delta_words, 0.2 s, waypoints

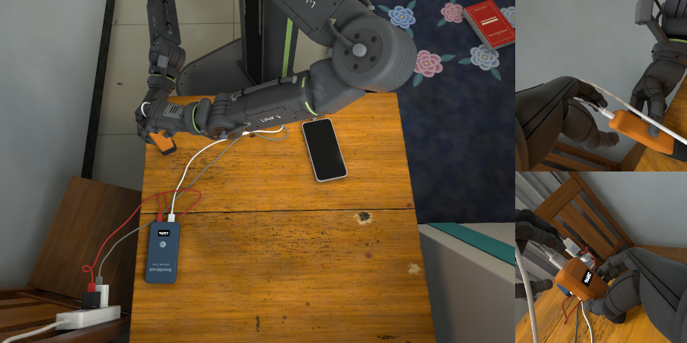R -233 828 385, 44 19 -88, -90 15 -42, 30, tips 14 18 105, 20 59 105, 5 61 106, -8 37 47, -18 35 43. L -223 756 372, -52 85 -9, 81 45 -37, 41, tips 12 -12 104, 20 -63 105, 5 -66 105, -8 -34 55, -18 -33 50. Base. Camera 1551, 0 94 34, 100 0 0

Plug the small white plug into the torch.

R down 1 away 1 tipaway 0 close 16t502528490i498487496m499484494r500499500l500500500 L up 4 near 2 cw 5 close 3t500496500i500500500m500500500r500501501l501500500 B500500500
